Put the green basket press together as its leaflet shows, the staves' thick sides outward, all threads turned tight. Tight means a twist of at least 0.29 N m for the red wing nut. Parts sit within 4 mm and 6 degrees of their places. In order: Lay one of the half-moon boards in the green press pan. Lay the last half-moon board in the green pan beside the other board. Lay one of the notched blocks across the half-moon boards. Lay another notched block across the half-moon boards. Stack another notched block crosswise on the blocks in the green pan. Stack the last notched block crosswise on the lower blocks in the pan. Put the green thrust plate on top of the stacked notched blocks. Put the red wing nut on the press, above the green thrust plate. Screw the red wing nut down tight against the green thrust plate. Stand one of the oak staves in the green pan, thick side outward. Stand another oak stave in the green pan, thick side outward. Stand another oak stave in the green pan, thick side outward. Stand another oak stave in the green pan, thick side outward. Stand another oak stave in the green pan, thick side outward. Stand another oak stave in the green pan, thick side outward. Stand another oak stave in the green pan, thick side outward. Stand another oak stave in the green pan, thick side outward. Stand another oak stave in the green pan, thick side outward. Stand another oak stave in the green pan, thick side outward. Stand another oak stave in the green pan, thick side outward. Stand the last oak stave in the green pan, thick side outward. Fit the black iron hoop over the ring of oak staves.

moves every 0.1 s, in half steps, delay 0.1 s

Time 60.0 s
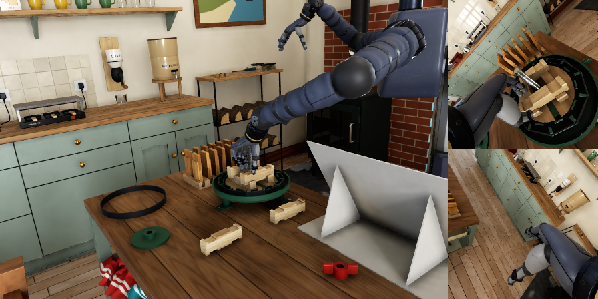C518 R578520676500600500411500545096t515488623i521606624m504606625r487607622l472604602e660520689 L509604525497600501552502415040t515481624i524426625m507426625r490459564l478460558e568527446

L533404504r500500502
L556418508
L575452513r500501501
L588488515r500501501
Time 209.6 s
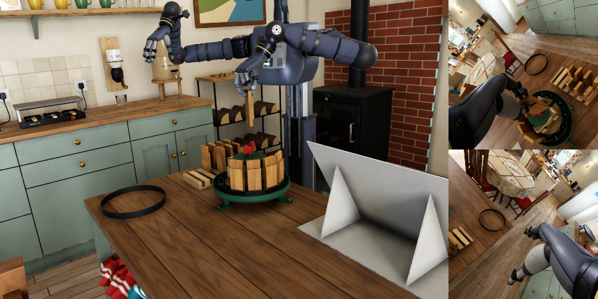C518 R430518633500600500435500424096t515488623i521606624m504606625r487607622l472604602e437519715 L518550553499600500598501521007t515465624i524443625m506443625r490458556l478459551e618527555

L556566461500512500500e566514516
L547586467500510500500e558516518
L544596472500510500500
L544598472500510500500
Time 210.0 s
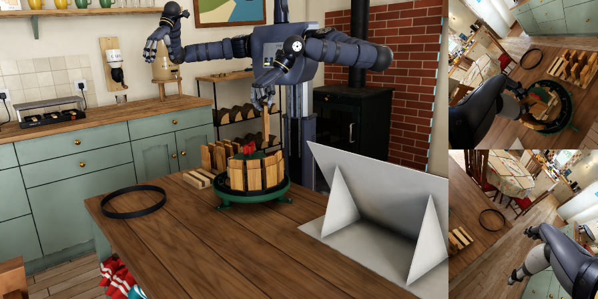C518 R430519633500600500435500424096t515488623i521606624m504606625r487607622l472604602e437519715 L529567545499600501599501513007t515465624i524443625m506443625r490458556l478459551e631530559

L542594472500510500500
L538590475500510500500
L527572483500508500500
L515552491
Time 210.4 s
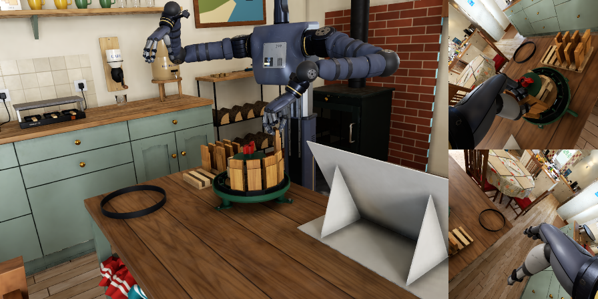C518 R430518633500600500435500424096t515488623i521606624m504606625r487607622l472604602e437519715 L537586540499600501600501505007t515465624i524443625m506443625r490458556l478459551e637535563

L504526497
L500510500
hold
hold
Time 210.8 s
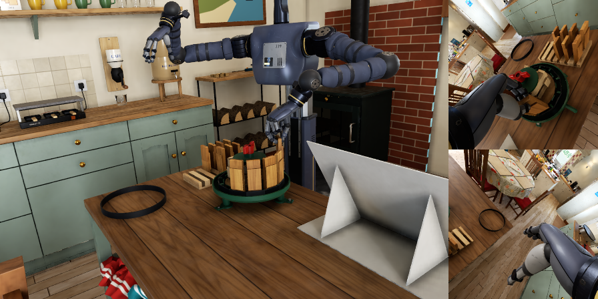C518 R430519633500600500435500424096t515488623i521606624m504606625r487607622l472604602e437519715 L538590540499600501600501505007t515465624i524443625m506443625r490458556l478459551e637536563

hold
L500510502
L501518504498500500500
L500522502
L500520500
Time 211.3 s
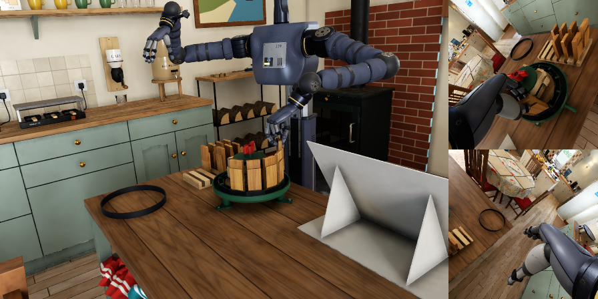C518 R430519633500600500435500424096t515488623i521606624m504606625r487607622l472604602e437519715 L538593540499600500600501505007t515465624i524443625m506443625r490458556l478459551e637537564

L500522500
L500522502
L502524502
L502522502
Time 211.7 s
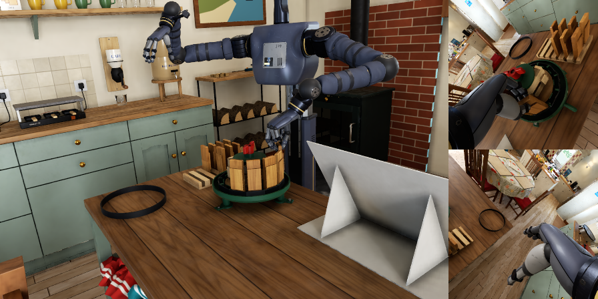C518 R430519633500600500435500424096t515488623i521606624m504606625r487607622l472604602e437519715 L538598540499600500600501505007t515465624i524443625m506443625r490458556l478459551e637539564

L502514500
hold
hold
L500500500t501489497i498506498m500505498r500499500
Lt500496499i499502499m500502499
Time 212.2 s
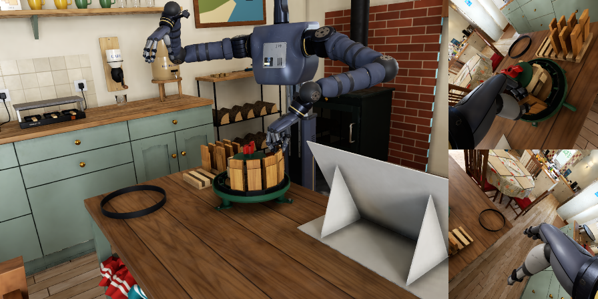C518 R430519633500600500435500424096t515488623i521606624m504606625r487607622l472604602e437519715 L538599540499600500600501505008t515466624i524443625m507443625r490458556l478459551e637539564

L500498500t500501500i500499500m500499500r500501500
L500496500t500502500i501498500m500498500r500501500
Lt500503500i500497500m500497500
Lt500504500i500496500m500496500
Lt500504500i500494500m500495500r500500503l500500503
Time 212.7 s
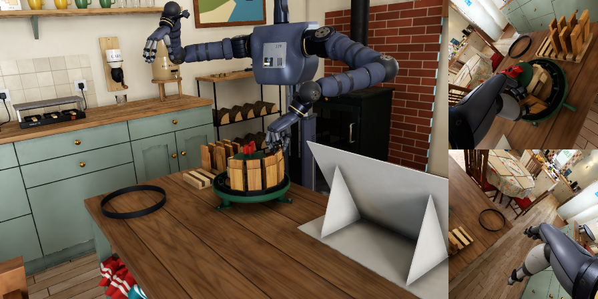C518 R430519633500600500435500424096t515488623i521606624m504606625r487607622l472604602e437519715 L538599540499600500600501505014t515469624i524439625m507439625r490459556l478459551e637539564

Lt500502500i500496500r500501503l500501503
Lr500501507l501502506
L500496500
L500480502l500500503
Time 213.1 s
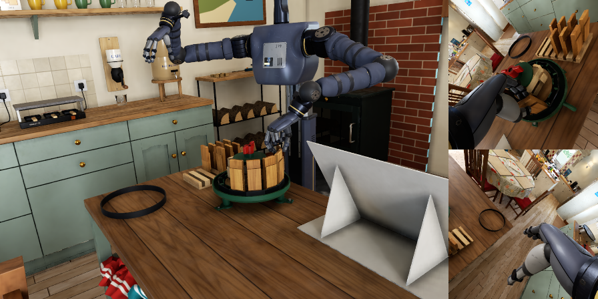C518 R430519633500600500435500424096t515488623i521606624m504606625r487607622l472604602e437519715 L538598540499600500600501505020t515471624i524435625m507436625r490460563l479461557e637539564

L495462507500498502500r500500502l500500502
L472454525500492500500r500500502l500500502
L449458546500486500500r500500502e471494487
L430468562500480500500
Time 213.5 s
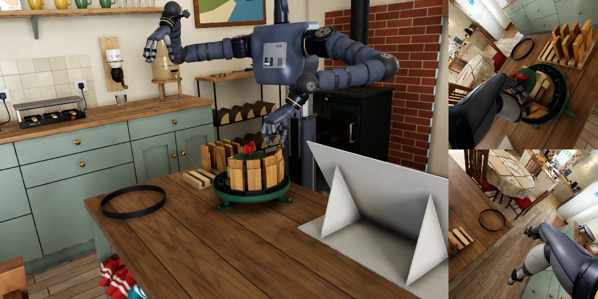C518 R430518633500600500435500424096t515488623i521606624m504606625r487607622l472604602e437519715 L532590545499600500599501511020t515471624i524435625m507436625r490460565l478461559e635537563

L421480571500476498500
L416492576500476498500
L416500574500476500500
L418510576500476500500
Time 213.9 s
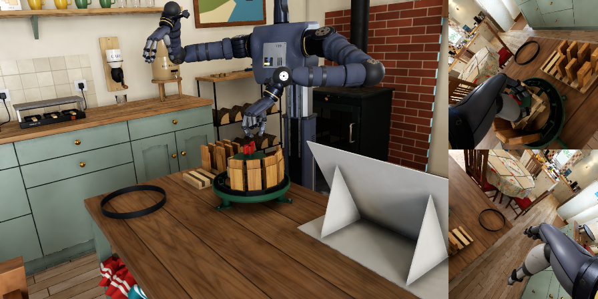C518 R430519633500600500435500424096t515488623i521606624m504606625r487607622l472604602e437519715 L515588560500600500596501528020t515471624i524435625m507436625r490460566l478461559e619543560

L418518576500476500500
L418522574500476500500e395540517
L418526574500476500500e394536523
L421532571500478500500
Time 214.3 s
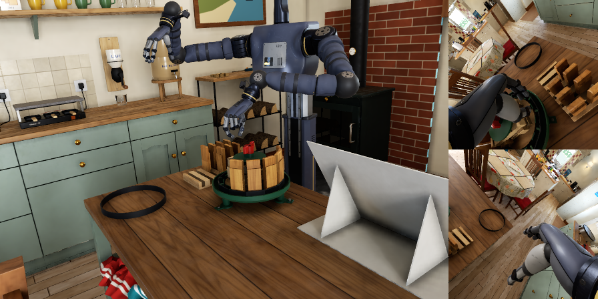C518 R430519633500600500435500424096t515488623i521606624m504606625r487607622l472604602e437519715 L497592576500600500590500545020t515471624i524435625m507436625r490460566l478461559e596552563

L431538565500480500500
L452538547500484500500
L472536527500490500500
L490524510
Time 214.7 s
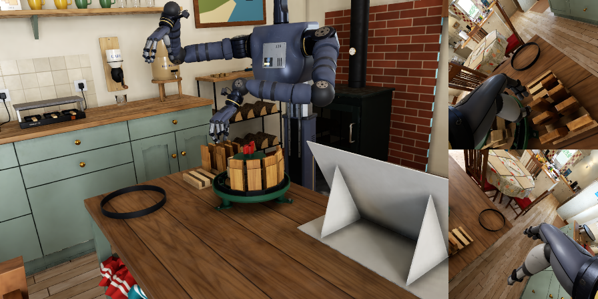C518 R429519634500600500435500424096t515488623i521606624m504606625r487607622l472604602e437519715 L485600586500600500584500555020t515471624i524435625m507436625r490460566l478461559e582559570

hold
L502502498
hold
hold
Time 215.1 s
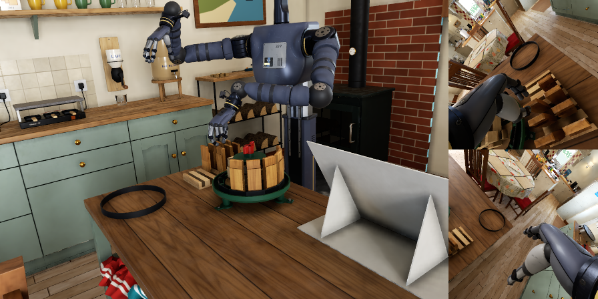C518 R430518633500600500435500424096t515488623i521606624m504606625r487607622l472604602e437519715 L485601586500600500583500555020t515471624i524435625m507436625r490460566l478461559e582560571

hold
L500516500
L502532500
L502536502
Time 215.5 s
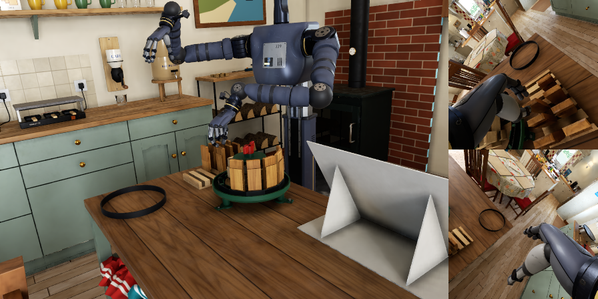C518 R430519633500600500435500424096t515488623i521606624m504606625r487607622l472604602e437519715 L485605586500600500583500555020t515471624i524435625m507436625r490460566l478461559e582561572

L500528502
L500516500
hold
hold
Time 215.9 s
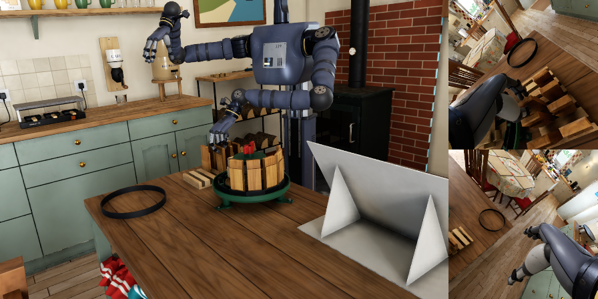C518 R430519633500600500435500424096t515488623i521606624m504606625r487607622l472604602e437519715 L485609586500600500584500555020t515471624i524435625m507436625r490460566l478461559e583563573

hold
L500500502t500495500i500505500m500505500
L500502502
L502504502t500495500i500506500m500506500
L502504502t500495500i500506500m500506500
Lt500495500i500506500m500506500
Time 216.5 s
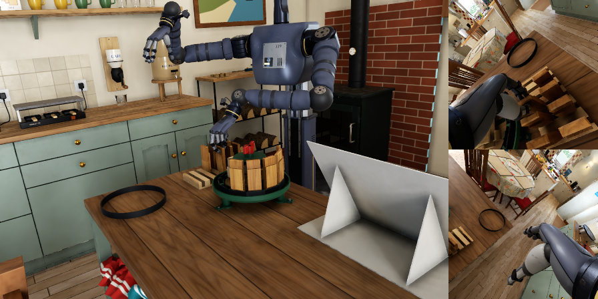C518 R430519633500600500435500424096t515488623i521606624m504606625r487607622l472604602e437519715 L485609587500600500584500555010t515466625i524441626m507441626r490460566l478461559e583563573

Lt500498499i499502499m500501499
Lt501492497i499503498m499503498r500500499l501500499
Lt502486495i498504498m499505497r500500497l501500497
L500498500t502484495i499506498m499507497
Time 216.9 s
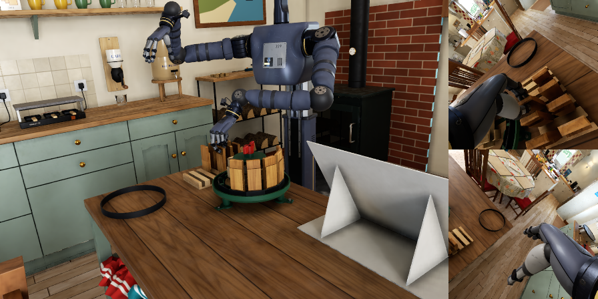C518 R430519633500600500435500424096t515488623i521606624m504606625r487607622l472604602e437519715 L486609587500600500583500555008t515466624i524443625m506442626r490460565l479461559e583563573

L500478500i499507498r500500497e496486491
L499456496r500500497l500500498
L495446483i498508497l501500498
L488446466r500500497l501499498
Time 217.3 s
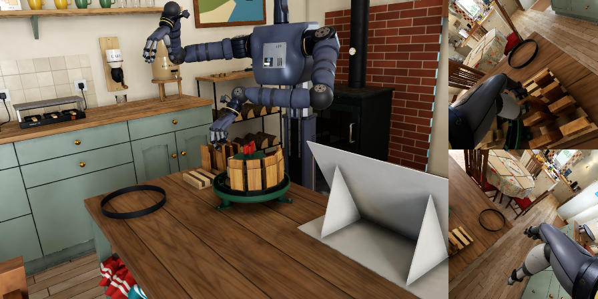C518 R430519633500600500435500424096t515488623i521606624m504606625r487607622l472604602e437519715 L485604586500600500584500555007t515465624i524443626m506442626r490460561l479461556e582560571

L479448441r500499497l500499498
L474452423
L472454412r500499497l500500498
L473458409e489458482
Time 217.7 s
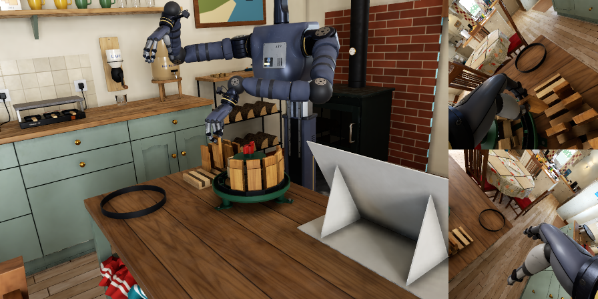C518 R430519633500600500435500424096t515488623i521606624m504606625r487607622l472604602e437519715 L481593573500600500584500555007t515465624i524443625m506443626r490459558l479460553e580552567

L479464406t501486495r500499498l500499498
L484470403
L494482401
L504492400i499507498r499499499
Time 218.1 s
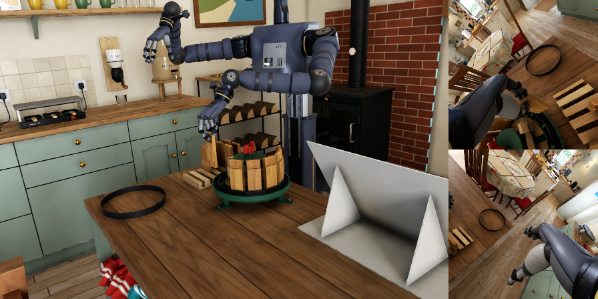C518 R430519633500600500435500424096t515488623i521606624m504606625r487607622l472604602e437519715 L477586552500600500584499555007t514465624i524443625m506443626r490458556l478459551e578545564

L518498399
L532498405
L544500417
L551504434
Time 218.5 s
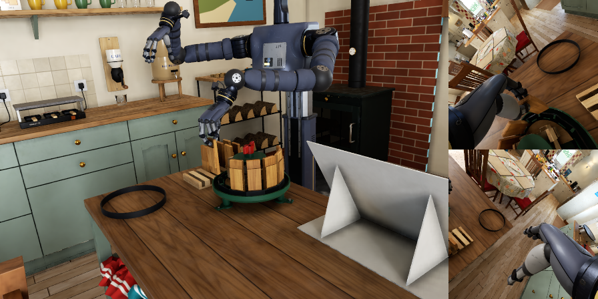C518 R430519633500600500435500424096t515488623i521606624m504606625r487607622l472604602e437519715 L482586531500600500584499555007t514465624i524443626m506443626r490458556l478459551e581543562

L539514458
L521522480e518502497
L507518493
hold
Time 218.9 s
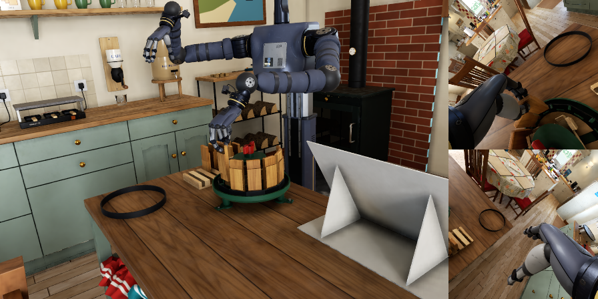C518 R430518633500600500435500424096t515488623i521606624m504606625r487607622l472604602e437519715 L489589523500600500584500555007t514465624i524443626m506443626r490458556l478459551e586543561

L498502502
hold
hold
hold
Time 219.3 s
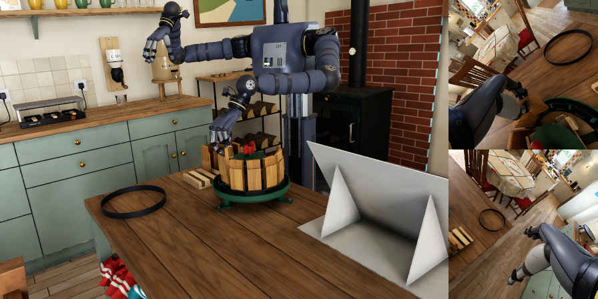C518 R430519633500600500435500424096t515488623i521606624m504606625r487607622l472604602e437519715 L489590523500600500584500555007t514465624i524443626m506443626r490458556l478459551e585543561

L498508500502500502500
L498518500502498502500
L498522500
L500520500
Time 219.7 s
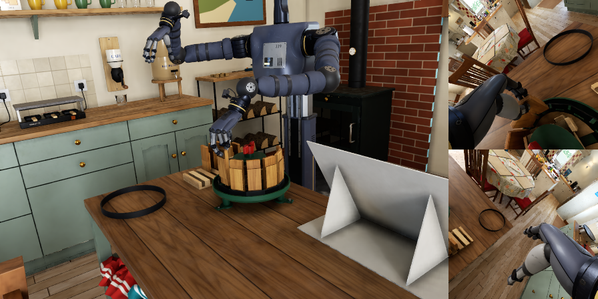C518 R430519633500600500435500424096t515488623i521606624m504606625r487607622l472604602e437519715 L488593523499600501583500556007t514465624i524443626m506443626r490458556l478459551e585545562

L502520502498500502500
L505522503499500504500
L507522503497500505500
L507522503497500505500
